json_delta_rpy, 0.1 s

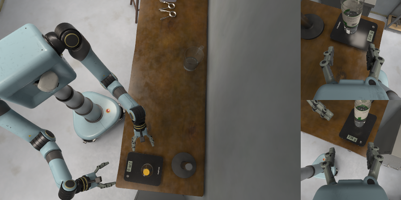R 618 -28 157, 22 63 -74, 93 -36 -2, 86. L 621 193 112, 60 -36 -71, -50 -86 1, 90. Camera 687 206 1233, -22 16 -96, 64 77 -1

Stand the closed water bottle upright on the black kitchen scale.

{}
